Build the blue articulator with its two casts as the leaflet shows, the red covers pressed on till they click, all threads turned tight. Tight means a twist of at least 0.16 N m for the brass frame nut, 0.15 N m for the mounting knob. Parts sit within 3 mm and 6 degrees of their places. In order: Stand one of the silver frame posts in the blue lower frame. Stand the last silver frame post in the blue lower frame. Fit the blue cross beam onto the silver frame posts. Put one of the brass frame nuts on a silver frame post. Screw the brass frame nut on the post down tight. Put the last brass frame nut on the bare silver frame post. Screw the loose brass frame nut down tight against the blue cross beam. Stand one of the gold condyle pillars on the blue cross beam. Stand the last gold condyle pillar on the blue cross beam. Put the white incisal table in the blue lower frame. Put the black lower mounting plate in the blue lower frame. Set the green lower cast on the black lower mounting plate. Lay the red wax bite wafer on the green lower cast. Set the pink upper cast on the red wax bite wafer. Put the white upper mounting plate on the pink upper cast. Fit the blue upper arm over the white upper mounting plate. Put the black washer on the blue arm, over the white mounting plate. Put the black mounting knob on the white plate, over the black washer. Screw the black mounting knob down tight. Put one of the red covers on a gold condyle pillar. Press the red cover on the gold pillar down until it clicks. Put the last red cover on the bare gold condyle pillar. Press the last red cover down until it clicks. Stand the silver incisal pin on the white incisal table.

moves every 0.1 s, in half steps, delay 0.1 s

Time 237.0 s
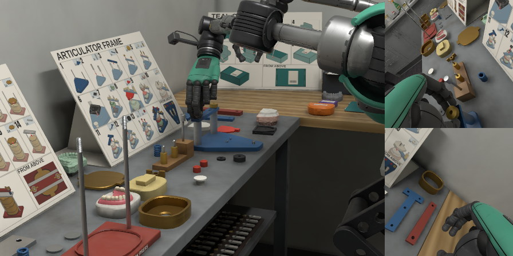C515 R542576722500600500408500539030t515524624i524569625m506570625r490540566l478539559e648542702 L502594632500600500528500596019t515470624i523436625m506437625r490460566l479461559e532536576

L500498498500508500500t502478492i499510497m499510495
L500498498500522500500t502479492r500500497e485502485
L500498498500540500500t502478492i499510497m500510496r500500497l501499497e474510470
L498500498500568502500e462508451
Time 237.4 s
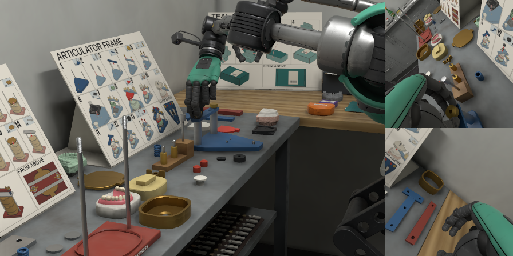C515 R542576722500600500408500539030t515524624i524569625m506570625r490540566l478539559e648542702 L502594632500600500543500590014t516468624i524438625m506439624r490460562l479461556e529537573

L498498498500590502500r500500497
L498498498500602500500t501482494i498508498m500507497r500499497l500500498
L496498500500606500500l500500498
L498500500500608500500t501483494r500499497l500500498
